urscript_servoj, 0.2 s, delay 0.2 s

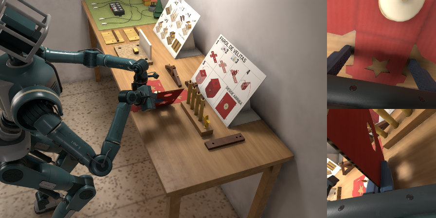R joints 38 35 -30 116 -154 69 70, 582 -171 106, 85 23 -47, -10 -81 -58, 1. L joints 76 -3 -68 58 -114 101 49, 531 -41 12, -1 0 -100, -12 -99 1, 110. Torso joints 266. Base. Camera 96 -1240 1025, 33 70 -64, 91 -40 3
servoj([0.6561, 0.6096, -0.5264, 2.0260, -2.6894, 1.2081, 1.2210]) # right
rq_move(252) # right
servoj([1.3212, -0.0487, -1.1878, 1.0167, -1.9898, 1.7588, 0.8601]) # left
rq_move(1) # left
set_torso([0.266])
set_base([0.000, 0.000, 0.0000])

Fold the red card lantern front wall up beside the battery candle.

servoj([0.7107, 0.5877, -0.5704, 2.0223, -2.7189, 1.2811, 1.2002]) # right
rq_move(255) # right
servoj([1.3219, 0.0280, -1.1681, 1.1943, -1.9888, 1.7543, 0.8822]) # left
rq_move(98) # left
set_base([0.000, 0.000, 0.0001])
